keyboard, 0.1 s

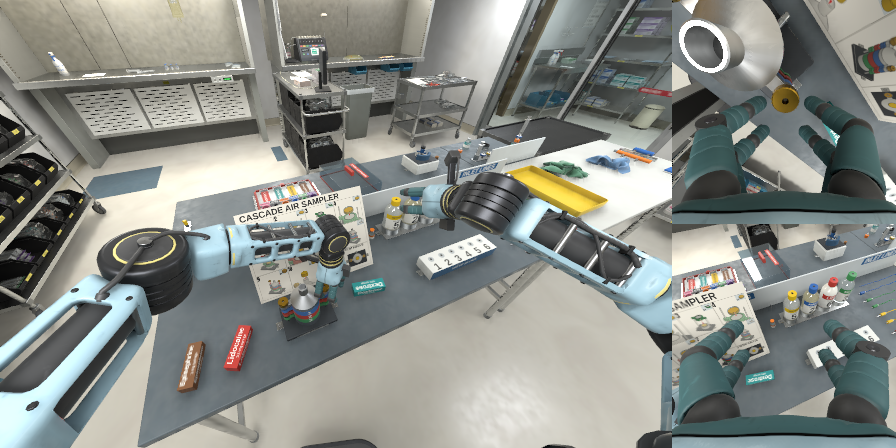R 209 317 429, -1 58 82, 100 0 1, 83, tips 19 -50 131, 19 49 131, -19 49 131, -19 -49 131. L -13 569 348, 0 100 0, 35 0 93, 38, tips 19 29 131, 19 -26 131, -19 -25 131, -19 26 131. Base. Camera 698, 0 68 74, 100 0 0

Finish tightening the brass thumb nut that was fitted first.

R> x1 L> a1 r3 w1 x5 ring 0 -1 0
